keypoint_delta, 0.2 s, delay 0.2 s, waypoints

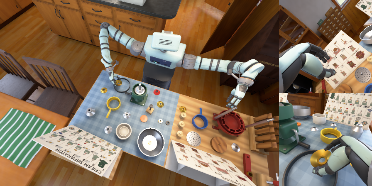R -153 904 577, 59 78 -18, -28 0 -96, 36, tips 13 6 104, 13 71 105, 5 38 54. L 509 611 270, -13 94 -31, 38 33 86, 28, tips 13 -19 105, 20 -60 105, 6 -60 106. Base. Camera 970, 3 88 47, 100 -3 0

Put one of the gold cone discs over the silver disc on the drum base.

R496483466439534515457534541t500505500i500494500m500500500 L500499500501502505498500497t500501500i500500500m500500500 B500500500
